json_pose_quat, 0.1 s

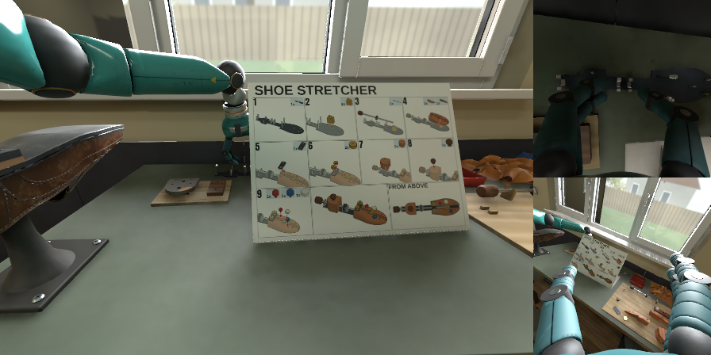R 478 -389 449, 42 90 -7, 86 -38 34, 126, tips 0 -75 146, 12 74 147, -12 74 147. L 608 484 56, 30 14 -94, 65 -75 10, 42, tips 0 31 145, 12 -27 147, -12 -29 147. Base. Head 39 24. Camera 179 58 259, 71 57 -41, 62 -78 0
{"right": {"position": [0.478, -0.389, 0.449], "rotation": [0.262, -0.541, -0.492, -0.630], "gripper": 0.126, "thumb": [0.000, -0.075, 0.146], "index": [0.012, 0.074, 0.147], "middle": [-0.012, 0.074, 0.147]}, "left": {"position": [0.608, 0.484, 0.056], "rotation": [0.009, -0.920, -0.354, -0.169], "gripper": 0.042, "thumb": [0.000, 0.031, 0.145], "index": [0.012, -0.027, 0.147], "middle": [-0.012, -0.029, 0.147]}, "base": [0.000, 0.000, 0.000], "head": [0.674, 0.417]}

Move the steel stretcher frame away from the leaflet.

{"left": {"position": [0.609, 0.480, 0.056], "rotation": [0.018, -0.924, -0.353, -0.149], "gripper": 0.047, "thumb": [0.000, 0.032, 0.145], "index": [0.012, -0.031, 0.147], "middle": [-0.012, -0.032, 0.147]}, "head": [0.673, 0.417]}
